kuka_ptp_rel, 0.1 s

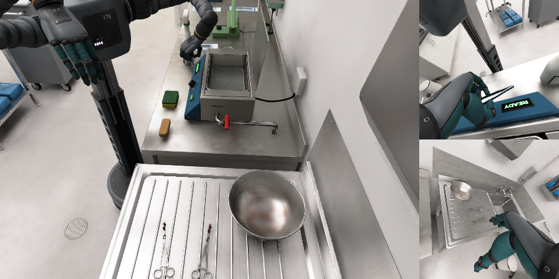R joints 118 48 -75 96 -95 99 -133, 464 -184 1319, 0 0 -100, 100 0 0, 96, tips 15 -12 123, 21 106 124, 4 106 125, -13 107 122, -28 104 102. L joints 93 97 -100 121 -67 98 86, 202 335 1043, -10 23 -97, 54 83 14, 4, tips 18 -33 106, 18 -58 108, 6 -45 63, -10 -43 56, -22 -42 51. Torso joints 836. Camera 1073 -333 1642, -52 46 -72, 66 75 0

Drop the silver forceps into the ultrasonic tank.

L: PTP_REL {A1 0.69, A2 -1.51, A3 1.65, A4 -4.32, A5 0.16, A6 1.09, A7 -0.84}
L: GRIP(0.0)
